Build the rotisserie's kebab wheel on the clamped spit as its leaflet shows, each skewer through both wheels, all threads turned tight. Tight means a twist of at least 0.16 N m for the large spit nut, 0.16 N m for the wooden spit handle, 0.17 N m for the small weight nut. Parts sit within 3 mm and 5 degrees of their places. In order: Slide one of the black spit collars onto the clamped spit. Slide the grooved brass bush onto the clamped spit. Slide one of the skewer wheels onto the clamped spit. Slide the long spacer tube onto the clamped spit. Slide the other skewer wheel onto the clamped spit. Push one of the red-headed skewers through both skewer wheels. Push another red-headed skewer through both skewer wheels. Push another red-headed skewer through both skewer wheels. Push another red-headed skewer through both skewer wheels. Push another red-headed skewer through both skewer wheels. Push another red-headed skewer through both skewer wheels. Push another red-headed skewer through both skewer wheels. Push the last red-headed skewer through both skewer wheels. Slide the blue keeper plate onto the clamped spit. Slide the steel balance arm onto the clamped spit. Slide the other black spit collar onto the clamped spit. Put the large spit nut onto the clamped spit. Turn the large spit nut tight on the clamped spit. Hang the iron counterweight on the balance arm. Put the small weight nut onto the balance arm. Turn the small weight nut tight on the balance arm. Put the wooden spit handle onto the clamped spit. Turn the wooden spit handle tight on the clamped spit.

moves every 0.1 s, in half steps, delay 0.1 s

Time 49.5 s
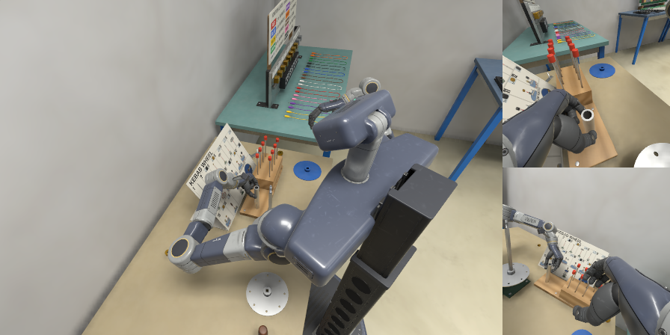C545 R565668470468591472406474523050t515514624i521580625m504579626r488580622l472582609e639693457 L497727438547587483466500406012t516472624i516434625m506457574r490460566l479461560e443689347

Lt500497500i500504500
Lt500497500i500504500
Lt500499500i500501500
Lt501495499i501505499m500500499r500499499l500500499
Lt501491497i502509497m500500497r500500497l500500497
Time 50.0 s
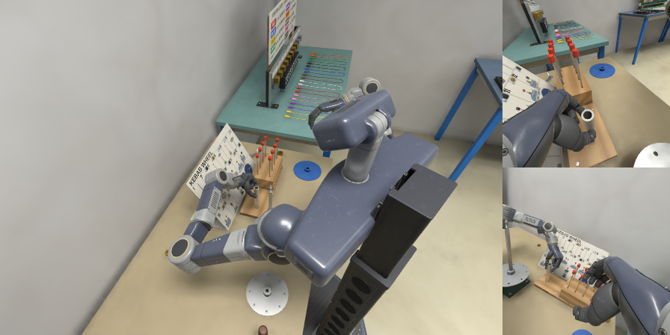C545 R565668470468591472406474523050t515514624i521580625m504579626r488580622l472582609e639693457 L496727437547587483466500406009t515470624i515436626m506457574r490460566l479461560e443689347

Lt501490497i502511497
L501492498t501489497i501511497m500500497r500500497l501500497
L501476498m500500497r500500497l501499497
L500454497m500500497r500500497
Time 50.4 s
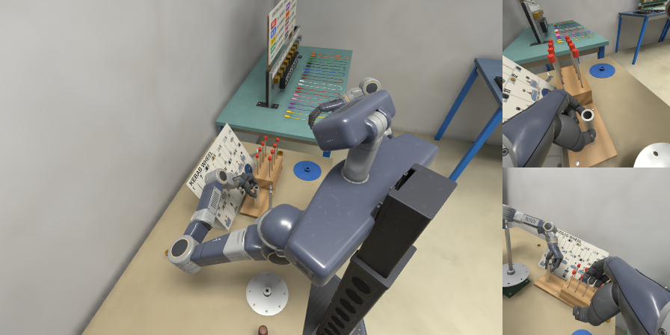C545 R565668470468591472406474523050t515514624i521580625m504579626r488580622l472582609e639693457 L497726437547587483466500406007t515469624i515437625m507456571r490460563l479461556e443688347

L498434496m500500497r500500497l500500498e488464503
L484422488500496500500m500500497r500500497l500500498e487458494
L463416473500494500500e487460472
L440422457501490498500m500500497r500499498l500499498e490466451
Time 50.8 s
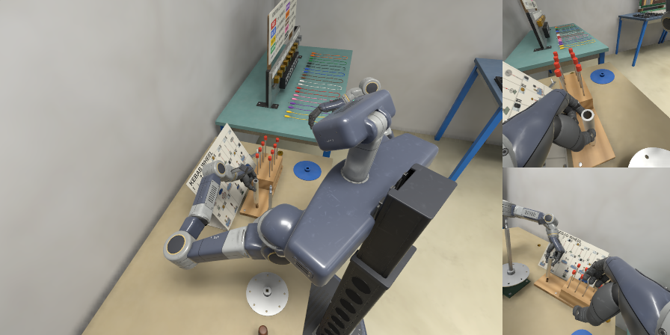C545 R565668470468591472406474523050t515514624i521580625m504579626r488580622l472582609e639693457 L495713437546587484468500405007t515469624i515437625m507456568r490460559l479460553e441682347

L423434446500488497500e494474434
L421444445498488499500m500500497r499499499l500499499
L431452452500490500500
L447464463500492500500m500499498r500499499l500499499
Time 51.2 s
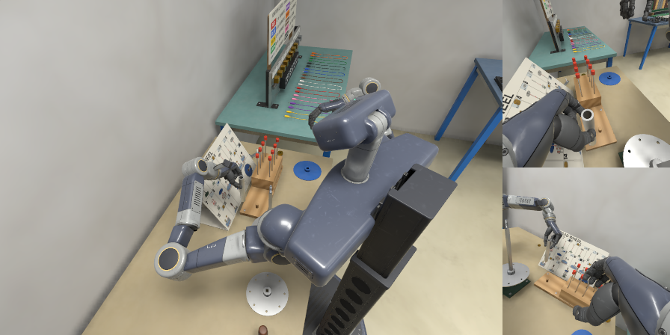C545 R565668470468591472406474523050t515514624i521580625m504579626r488580622l472582609e639693457 L478697425548587489477500403007t515469624i515437625m507456564r490459557l479459552e439675331

L463476473
L477484484498498499500e500488487
Lr499499499
hold
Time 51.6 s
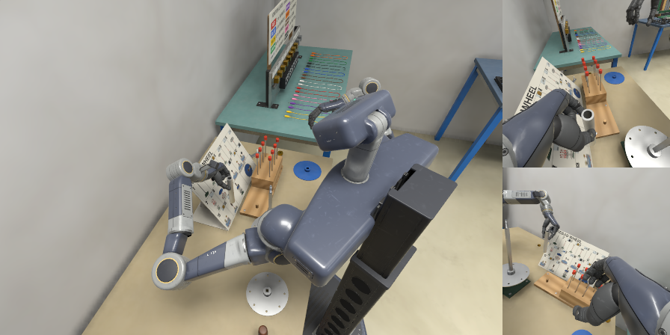C545 R565668470468591472406474523050t515514624i521580625m504579626r488580622l472582609e639693457 L471692421549587490480500402008t515469624i515437625m507455563r490458557l478458551e440673327

hold
hold
hold
L501500498
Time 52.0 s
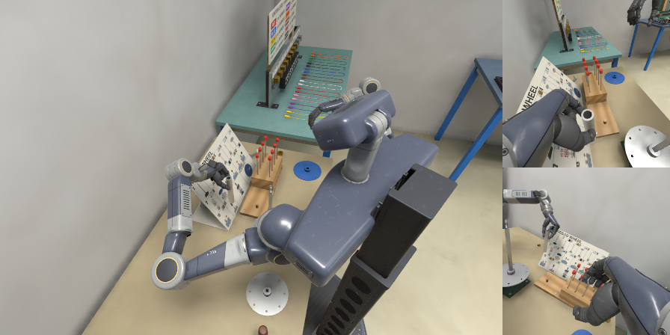C545 R565668470468591472406474523050t515514624i521580625m504579626r488580622l472582609e639693457 L470692421549586490480500402008t515469624i515437625m507455563r490458556l478458551e440673327

hold
hold
hold
R501496498 L502496497
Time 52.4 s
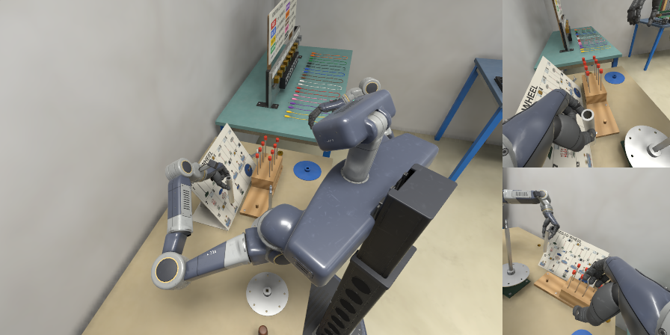C545 R565668470468591472406474523050t515514624i521580625m504579626r488580622l472582609e639693457 L471692421549586490480500402008t515469624i515437625m507455563r490458556l478458551e440673327

R501486498e499488502 L502486497e500488500
R500474497e500474500 L501472498e500474500
R501462496e500462500 L501462498e500462500
R502452497e499454504 L501454498e499456502
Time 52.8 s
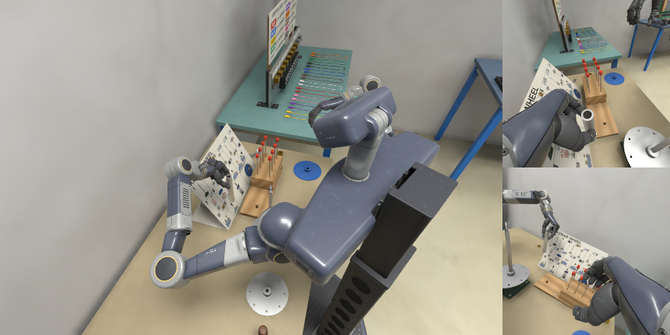C545 R565665470468591472406474523050t515514624i521580625m504579626r488580622l472582609e640690457 L471689421549586490480500402008t515469624i515437625m507455563r490458556l478458551e440670327

R501446498e499450507 L500446497e498454503
R501452498e499454504 L500450497e500458503
R501458498e500460500 L501458498e500460500
R501460498e500462500 L501460498e500460500
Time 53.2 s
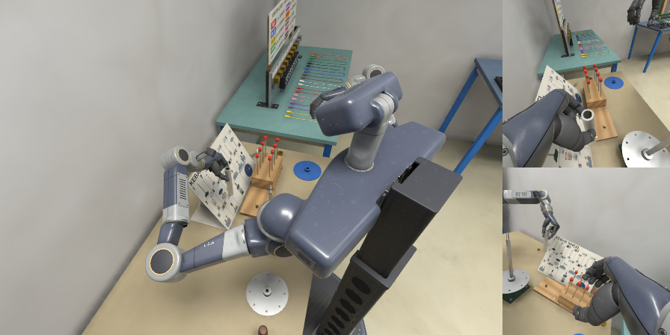C545 R565654470468591473406474523050t515514624i521580625m504579626r488580622l472582609e640680458 L471679421549586490480500402008t515469624i515437625m507455563r490458556l478458551e439660327

R500460497e499462502 L501460498e500462500
R500462497e498462499 L501462498e500464500
R501460498e498460499 L501460498e500460500
R502456497e500458500 L500456497e500456500
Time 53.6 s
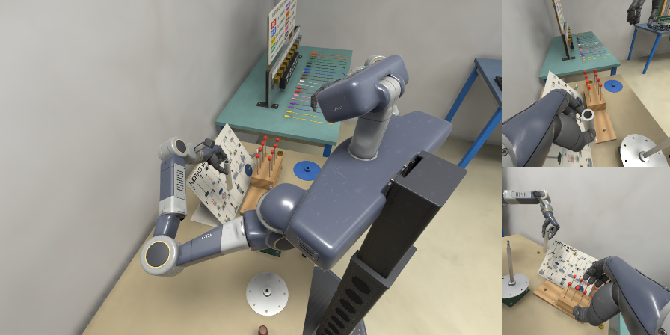C545 R565645470468591472406474523050t515514624i521580625m504579626r488580622l472582609e640671458 L471670421549586490480500402008t515469624i515437625m507455563r490458556l478458551e439652327

R502458497e499458502 L500456497e500458500
R501458498e499460502 L501458498e500460500
R501458498e499458502 L501458498e500460500
R500462497e498462499 L501462498e500462500
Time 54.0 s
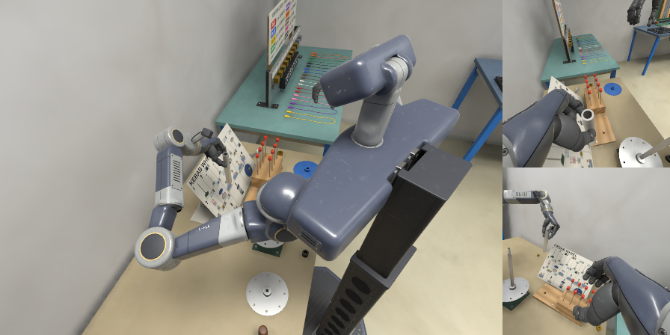C545 R565636470468591472406474523050t515514624i521580625m504579626r488580622l472582609e640662458 L471661421549586490480500402008t515469624i515437625m507455563r490458556l478458551e439642327

R501474496e499472494 L501472498e501468498
R502486497e499486494 L502486497
R501496498
L500498497
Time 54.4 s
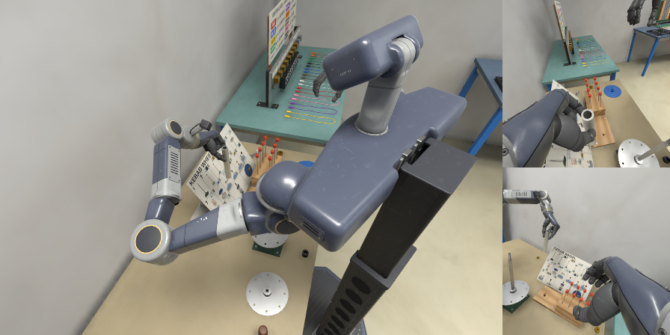C545 R565630470468591472406474523050t515514624i521580625m504579626r488580622l472582609e640656457 L471655421549587490480500402008t515469624i515437625m507455563r490458556l478458551e440635327

R500498497
hold
hold
B498497502
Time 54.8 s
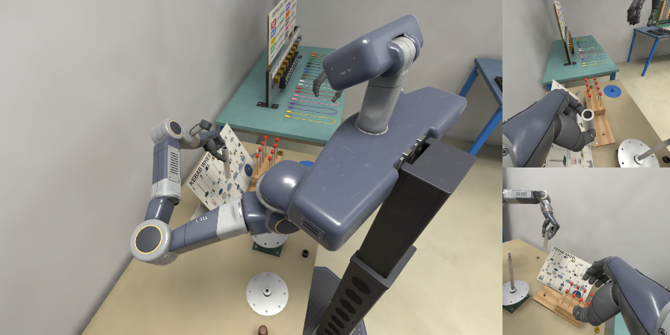C545 R565630470468591472406474523050t515514624i521580625m504579626r488580622l472582609e639656457 L471655421549586490480500402008t515469624i515437625m507455563r490458556l478458551e440635327

B493489506
B488479511
B482469516
B477460521
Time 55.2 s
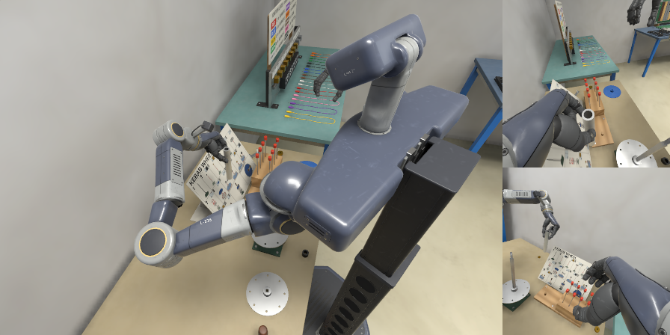C545 R566630471469591472406475521050t515514624i521580625m504579626r488580622l472582609e643656459 L473655420550586491482500402008t515469624i515437625m507455563r490458556l478458551e446635325

L510496503500500503500 B474453525
B472449528
B470446529
L498500499 B469444530
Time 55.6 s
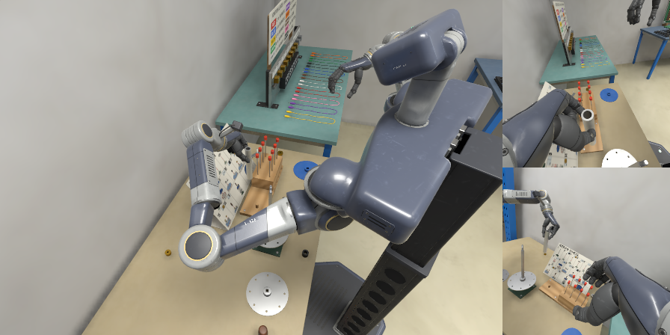C545 R582630476471591470404474514050t515514624i521580625m504579626r488580622l472582609e658656470 L493655418549587495489500401008t515469624i515437625m507455563r490458556l478458551e471635322

B469444530
B470447528
B472452526
B476458523
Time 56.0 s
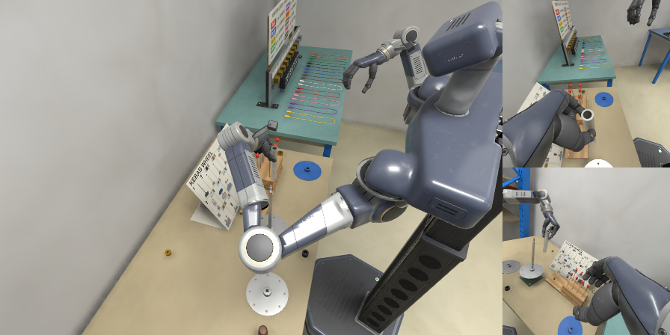C545 R599630484474591467404474505050t515514624i521580625m504579626r488580622l472582609e674656484 L515655418549587499498500400008t515469624i515437625m507455563r490458556l478458551e502635320

B481465519
B485474514
B490484509
hold
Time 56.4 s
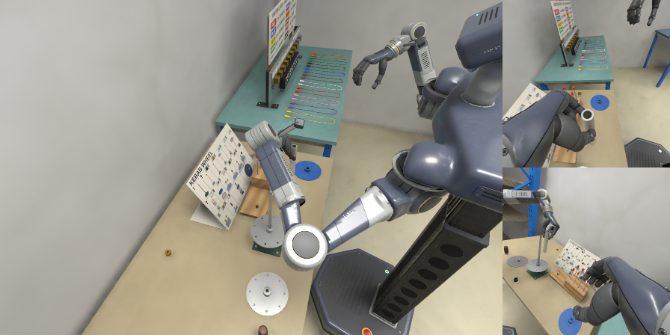C545 R609630490476591465403474500050t515514624i521580625m504579626r488580622l472582609e684656495 L530655419549587502504500400008t515469624i515437625m507455563r490458556l478458551e522635320

hold
hold
hold
L507496501500500500500
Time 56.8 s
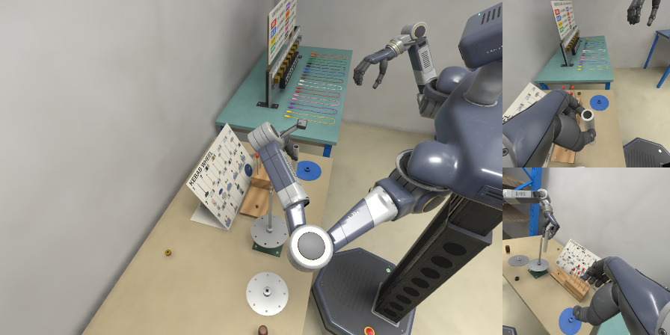C545 R609630490476591466403474499050t515514624i521580625m504579626r488580622l472582609e685656496 L530655419550587502505500400008t515469624i515437625m507455563r490458556l478458551e524635320

hold
hold
hold
hold
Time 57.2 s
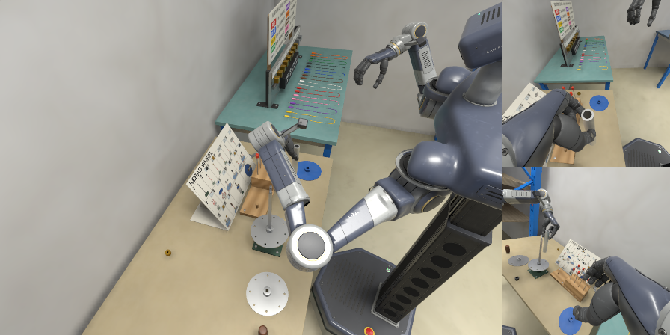C545 R610630490476591466403474499050t515514624i521580625m504579626r488580622l472582609e686656495 L531655419550587502505500400008t515469624i515437625m507455563r490458556l478458551e524635320

hold
L490488487500498500500
L476476476500494500500
L460464463500492500500
